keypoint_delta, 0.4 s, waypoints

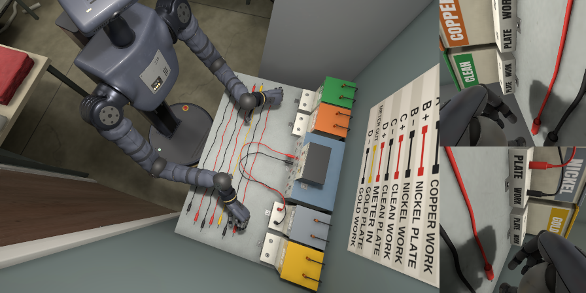R 22 929 -99, -25 59 -77, 95 0 -31, 11, tips 15 28 124, 16 65 125, 6 44 74, -10 40 66, -22 39 59. L 224 930 515, 26 59 77, -95 0 32, 11, tips 15 -28 124, 15 -66 125, 6 -43 74, -10 -40 66, -21 -39 59. Base. Camera 975, -5 97 26, 100 5 0

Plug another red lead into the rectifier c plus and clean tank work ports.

R498529492495497501503497498t500500500i500500500m500500500r500500500l500500500 L503529509503497501495497504t500500500i500499500m500500500r500500500l500500500 B500500500
